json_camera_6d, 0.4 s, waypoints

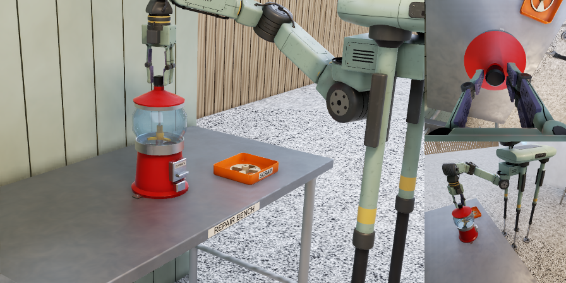R -151 -183 1595, -3 95 30, 94 12 -32, 41. Base. Camera 645, 2 -95 -30
{"arm": {"position": [-0.151, -0.183, 1.595], "rotation": [0.338, -0.270, 0.902, 0.941, 0.124, -0.315], "gripper": 0.041}, "base": [0.000, 0.000, 0.000]}

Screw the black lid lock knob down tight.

{"arm": {"position": [-0.151, -0.182, 1.595], "rotation": [-0.565, -0.259, 0.783, 0.825, -0.151, 0.545], "gripper": 0.042}, "base": [0.000, 0.000, 0.000]}
